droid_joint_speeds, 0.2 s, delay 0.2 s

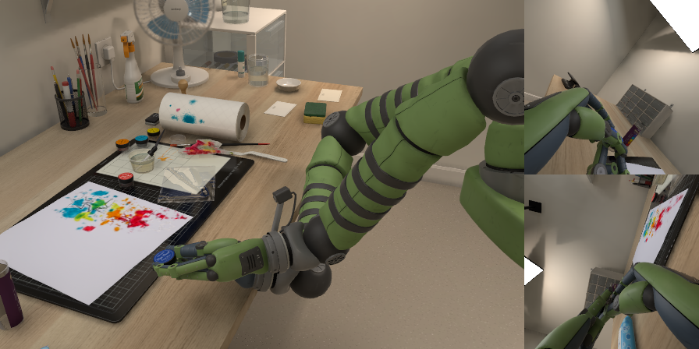R joints 73 101 52 110 -57 -75 34, 676 -301 112, 89 33 33, 38 -92 -9, 8, tips 19 30 149, 11 69 146, 7 37 68. L joints -48 86 -6 81 44 -70 46, 676 -312 124, 70 -67 -26, -72 -66 -22, 17, tips 21 -19 147, 13 -66 144, 6 -36 66. Torso joints 474. Camera 821 330 646, -37 -78 -50, -90 43 1

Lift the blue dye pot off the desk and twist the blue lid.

[0.00, 0.00, 0.00, 0.00, 0.00, 0.00, 0.00, 1.00, 0.000, 0.000, 0.000, 0.000, 0.000, 0.000, 0.000, 0.000, 0.000, 0.12, -0.15, -0.04, 0.23, -0.51, 0.21, 0.33, 0.99, -0.009, 0.000, 0.000, 0.000, 0.000, 0.000, 0.000, 0.000, 0.000, 0.000]
